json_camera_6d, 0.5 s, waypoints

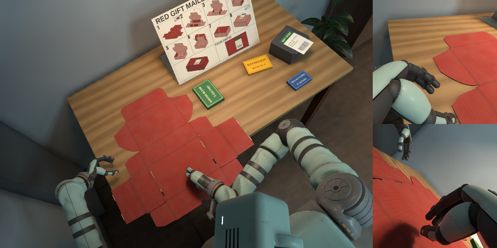R 17 193 1015, -30 6 95, -69 -71 -17, 9, tips 13 28 104, 17 50 105, 3 51 105. L -276 158 1050, 76 6 65, 46 66 -60, 44, tips 13 -11 104, 18 -68 105, 3 -67 105. Base. Camera 1811, -12 -42 -90
{"right": {"position": [0.017, 0.193, 1.015], "rotation": [-0.664, 0.705, -0.251, -0.687, -0.707, -0.168], "gripper": 0.009, "thumb": [0.013, 0.028, 0.104], "index": [0.017, 0.050, 0.105], "middle": [0.003, 0.051, 0.105]}, "left": {"position": [-0.276, 0.158, 1.050], "rotation": [0.460, -0.752, -0.472, 0.457, 0.657, -0.600], "gripper": 0.044, "thumb": [0.013, -0.011, 0.104], "index": [0.018, -0.068, 0.105], "middle": [0.003, -0.067, 0.105]}, "base": [0.000, 0.000, 0.000]}

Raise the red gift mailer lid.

{"right": {"position": [0.004, 0.224, 1.027], "rotation": [-0.635, 0.730, -0.253, -0.689, -0.684, -0.241], "gripper": 0.000, "thumb": [0.012, 0.031, 0.105], "index": [0.018, 0.048, 0.106], "middle": [0.003, 0.048, 0.105]}, "left": {"position": [-0.289, 0.129, 1.080], "rotation": [0.210, -0.727, -0.654, 0.441, 0.667, -0.600], "gripper": 0.044, "thumb": [0.013, -0.011, 0.105], "index": [0.018, -0.067, 0.105], "middle": [0.004, -0.067, 0.105]}, "base": [0.000, 0.000, 0.000]}
